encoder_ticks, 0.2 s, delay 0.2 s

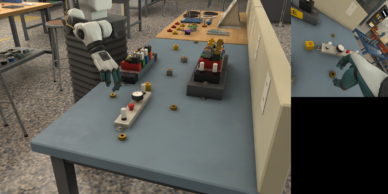R joints 46 28 58 24 -67 -6, 622 -493 51, 0 0 -100, 99 -17 0, 36, tips 15 21 124, 24 73 126, 7 72 126, -10 41 66, -22 39 59. Torso joints 355. Base. Camera 1312 -1134 479, -56 69 -46, 78 63 -1
2567,2370,2704,2323,1286,1984,36,15,21,124,24,73,126,7,72,126,-10,41,66,-22,39,59,355,0,0,2048

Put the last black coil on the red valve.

2566,2354,2631,2319,1357,1960,39,15,20,124,24,74,126,7,74,126,-10,41,66,-22,39,59,355,0,0,2048
